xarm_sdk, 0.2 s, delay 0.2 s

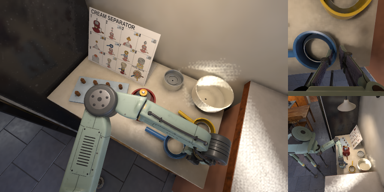R 628 -195 46, 0 0 -100, 0 -100 0, 19. Base. Camera 473 -26 690, 38 23 -90, 58 -81 4
arm.set_servo_cartesian([628.3, -194.7, 46.2, 179.7, 0.1, -0.1])
arm.set_gripper_position(137)
base.move(0.0, 0.0, 0.0)

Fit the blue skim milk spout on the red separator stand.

arm.set_servo_cartesian([628.3, -194.6, 46.3, 179.7, 0.1, -0.1])
arm.set_gripper_position(3)
base.move(0.1, 0.0, 0.0)
